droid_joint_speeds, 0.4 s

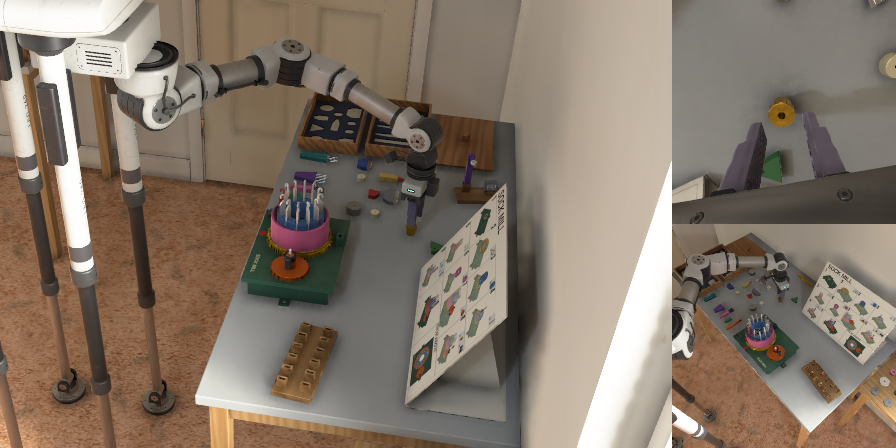R joints -53 90 104 78 87 76 -9, 819 154 53, 0 0 -100, 26 97 0, 34. Torso joints 666. Base. Camera 841 -1561 1272, -10 80 -59, 99 16 5

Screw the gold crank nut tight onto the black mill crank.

[-0.01, -0.07, 0.06, 0.01, 0.06, -0.08, -0.23, 0.69, 0.000, 0.000, 0.000, 0.000]
